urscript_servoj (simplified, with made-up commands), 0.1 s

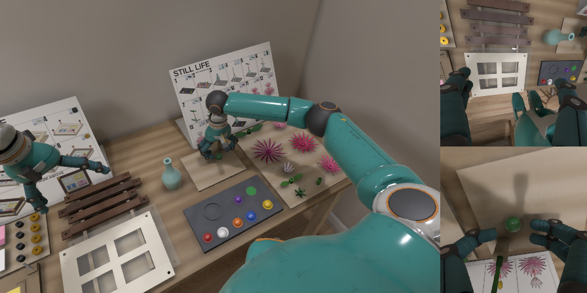R joints 89 44 -65 74 79 -88 -34, 583 -145 33, 0 0 -100, 13 99 0, 45, tips 0 -32 129, 12 30 131, -12 30 131. L joints 102 85 -61 100 -66 93 -47, 479 273 266, 2 -24 -97, 0 -97 24, 126, tips 0 75 145, 12 -74 147, -12 -74 147. Torso joints 435. Base. Camera 46 133 750, 59 -31 -75, -48 -88 -1
right: servoj([1.5537, 0.7604, -1.1289, 1.2982, 1.3850, -1.5387, -0.5880])
right: rq_move(164)
right: set_thumb([0.000, -0.032, 0.129])
right: set_index([0.012, 0.030, 0.131])
right: set_middle([-0.012, 0.030, 0.131])
left: servoj([1.7780, 1.4849, -1.0589, 1.7452, -1.1458, 1.6184, -0.8246])
left: rq_move(0)
left: set_thumb([0.000, 0.075, 0.145])
left: set_index([0.012, -0.074, 0.147])
left: set_middle([-0.012, -0.074, 0.147])
set_torso([0.435])
set_base([0.000, 0.000, 0.0000])

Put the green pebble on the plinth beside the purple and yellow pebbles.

right: servoj([1.5487, 0.7592, -1.1308, 1.2994, 1.3801, -1.5326, -0.5878])
right: rq_move(167)
right: set_thumb([0.000, -0.031, 0.129])
right: set_index([0.012, 0.028, 0.131])
right: set_middle([-0.012, 0.028, 0.131])
